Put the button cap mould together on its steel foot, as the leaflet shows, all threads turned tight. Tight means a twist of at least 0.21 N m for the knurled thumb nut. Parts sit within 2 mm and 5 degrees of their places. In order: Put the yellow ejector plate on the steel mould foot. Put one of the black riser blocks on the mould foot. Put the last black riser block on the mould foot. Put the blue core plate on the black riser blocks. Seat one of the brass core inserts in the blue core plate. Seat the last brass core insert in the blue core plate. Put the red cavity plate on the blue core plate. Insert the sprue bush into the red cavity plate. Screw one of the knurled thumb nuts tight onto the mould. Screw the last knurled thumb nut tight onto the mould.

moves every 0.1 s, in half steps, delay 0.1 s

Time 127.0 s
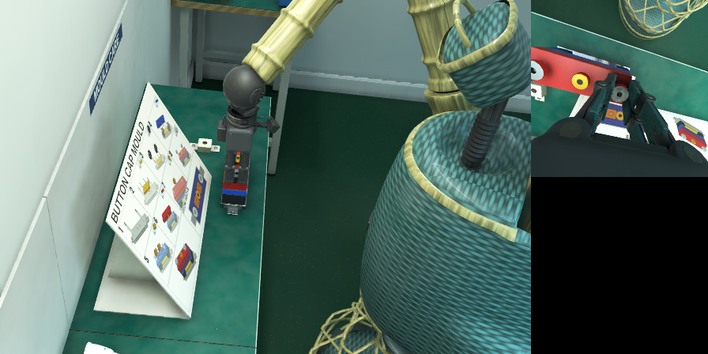C542 R508745527500600499484499401023e585616585

R499498502503622500500e525456379
R499498502503620500500
R499498502503620500500
R499498502503622500500e520478373
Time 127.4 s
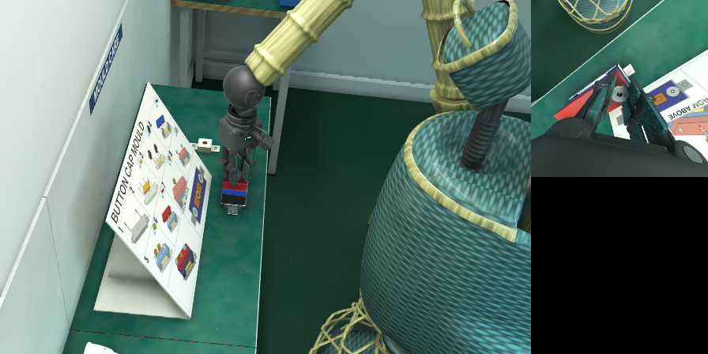C542 R508745527500600499413499451023e591607562

R499498502503622500500
R499498502503618500500
R499496502503580500500
R499496502503532500500e504502463
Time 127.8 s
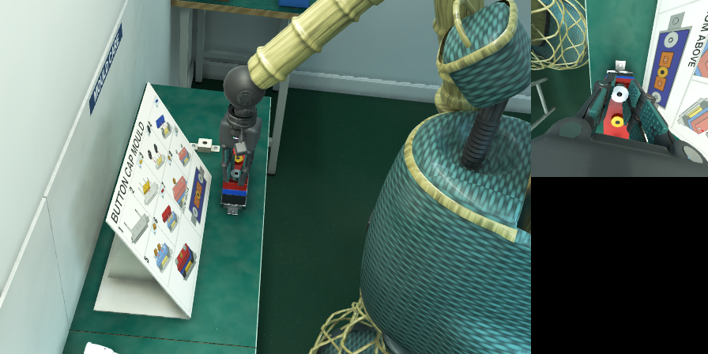C542 R508745527500600499404500527023e594604536

hold
hold
R500500500500500500500
hold
